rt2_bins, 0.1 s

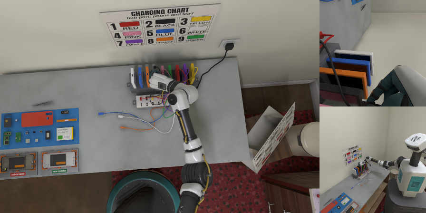R 600 -534 1002, 72 -31 -62, 47 88 11, 0, tips 13 42 122, 16 56 126, 7 45 63, -10 43 56, -22 42 51. Base. Camera 300 -368 2091, 14 -9 -99, -56 -83 -1

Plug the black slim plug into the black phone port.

0 128 129 131 128 128 128 255 128 128 128 128 128 128 128 128 128 128 128 128 128 128 128 128 128 128
